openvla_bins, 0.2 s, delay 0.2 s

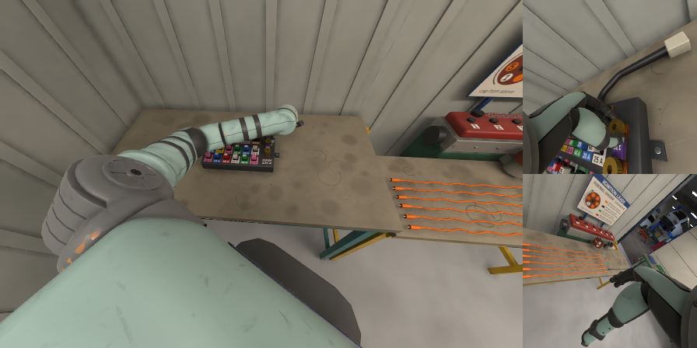R 590 154 126, 2 56 83, 87 -42 27, 81, tips 13 -10 103, 18 89 104, 3 90 105. L 29 -141 734, 1 56 83, 57 68 -47, 22, tips 12 -21 105, 18 -56 106, 3 -55 105. Base. Camera 599, -2 -56 -83

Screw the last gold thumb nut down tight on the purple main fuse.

128 128 128 128 128 128 255 128 128 128 128 128 128 128 128 128 128 128 128 129 171 193 13 128 124 126 128 131 127 128 129 127 128 128 128
